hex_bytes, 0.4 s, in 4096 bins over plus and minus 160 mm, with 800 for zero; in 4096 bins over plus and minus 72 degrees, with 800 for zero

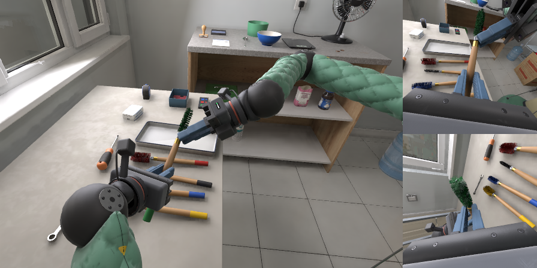R -25 330 434, -87 47 -13, 38 82 43, 11. L -68 378 366, 34 42 84, 93 0 -38, 16. Camera 577, 3 59 81, 100 -4 0

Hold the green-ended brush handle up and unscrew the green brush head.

8008018027FE805806B987FD8007FA801800800FFF
